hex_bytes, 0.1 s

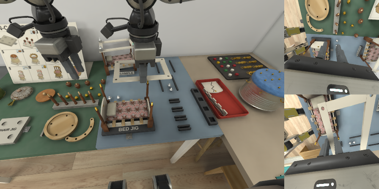R 2 235 283, 0 100 1, -10 0 99, 17. L -216 235 305, 0 100 0, 7 0 100, 29. Base. Head -6 49. Camera 444, 0 75 66, 100 0 0

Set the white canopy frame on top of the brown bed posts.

8B17257F7800800800FF1800800800800800800BC0800800800800800
